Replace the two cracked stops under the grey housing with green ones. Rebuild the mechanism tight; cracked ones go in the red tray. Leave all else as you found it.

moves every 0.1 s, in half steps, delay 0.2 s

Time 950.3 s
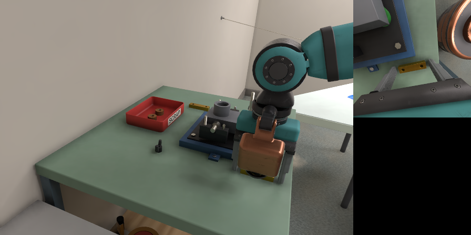C526 R547584359500600500592500460084

hold
hold
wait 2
R498480505
R490458513
R470422542
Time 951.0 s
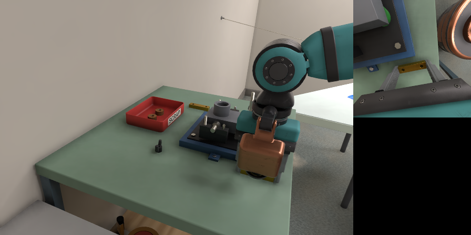C526 R547584359500600500592500460067

R448394571
R427378602
R416380618
R420414612
R433456595
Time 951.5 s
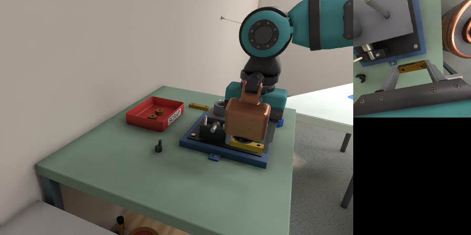C526 R537566371500600499592500460068

R457500561
R479522531
R495522509
hold
hold
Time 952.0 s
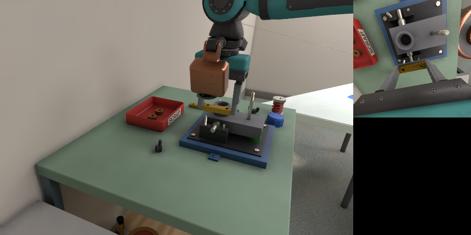C526 R526561386500600499592499460068

R502498499
hold
R502498499
hold
R502500499
R502504499
R502508499
R502510499
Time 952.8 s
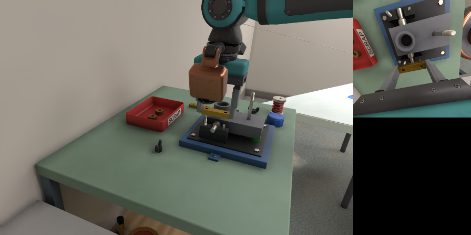C526 R526562386500600500592500460068

R503510501
R503510501
R503512501
R502512499
R502512499
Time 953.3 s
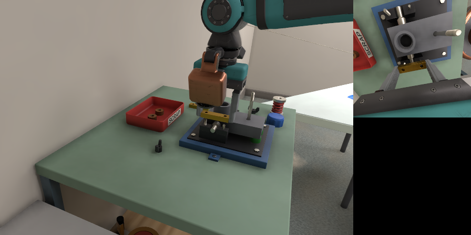C526 R526565387500600500592500460068

R502512499
R502512499
R502512499
R502510499
R502510499
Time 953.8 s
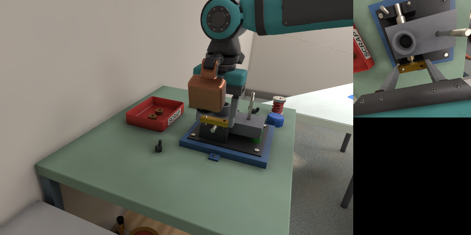C526 R526568387500600500592500460068

R502506499
hold
hold
R502502499500502500516
hold
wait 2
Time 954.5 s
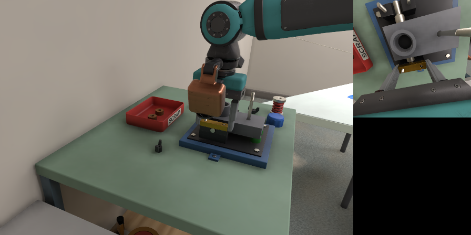C526 R526570386500600500591500460068

hold
hold
hold
hold
R503482501
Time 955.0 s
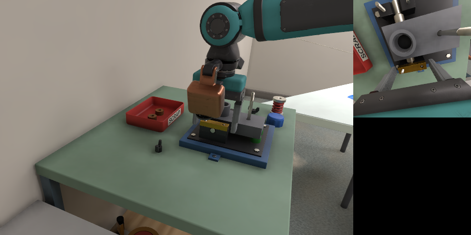C526 R526570386500600500591500459084

R503464501
R503434501
R499416498
R489424496501498502500
R473446493500494500460
R437476487500488500460
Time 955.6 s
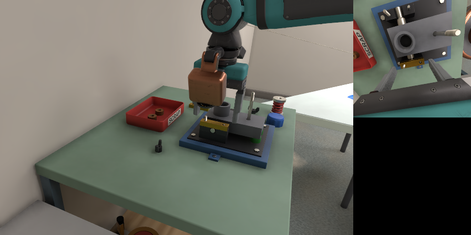C526 R526562387500600500591500459084

R402498480500482500460
R374532472500478500473
R367562472500478500500
R381588474500480500500
R406596481501484502500
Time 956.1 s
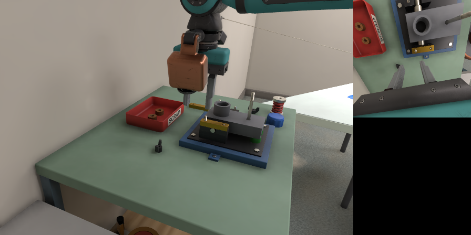C526 R512557384500600500594500467036

R445580488501490502500
R476556494
R495528497
hold
hold
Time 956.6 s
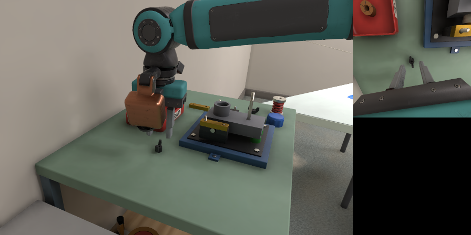C526 R493575380500600500597500477036

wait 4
R504496501
hold
hold
R502504501
R502514501
R502528501
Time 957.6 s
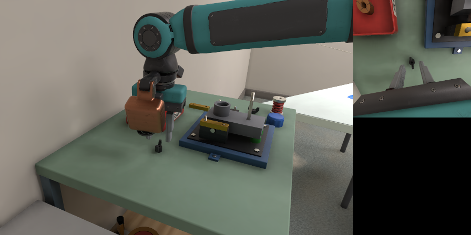C526 R493576380500600500597500477036

R502536501
R502534500
R502524500
R502512500
hold
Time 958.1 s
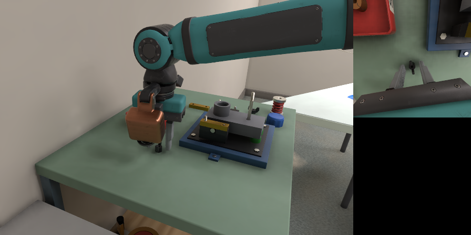C526 R493583380500600500597500477036

hold
R502496501500500500471
hold
hold
R504498499
